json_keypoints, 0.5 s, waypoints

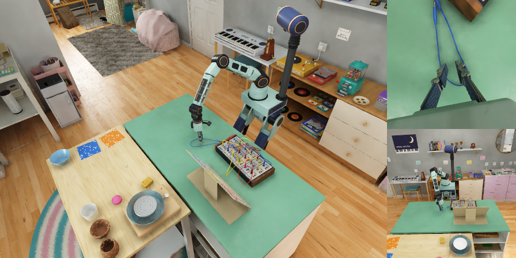R 560 -30 36, -7 6 -100, 63 78 0, 26. Base. Camera 1296 1012 1342, -40 -61 -68, -81 59 -6
{"arm": {"points": [568.5, -36.9, 155.1, 545.8, -48.0, 35.6, 574.6, -12.6, 35.6]}, "base": [0.0, 0.0, 0.000]}

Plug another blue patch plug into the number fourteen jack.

{"arm": {"points": [518.5, -4.3, 189.6, 483.7, 1.4, 72.6, 518.2, 31.4, 72.8]}, "base": [0.0, 0.1, 0.000]}
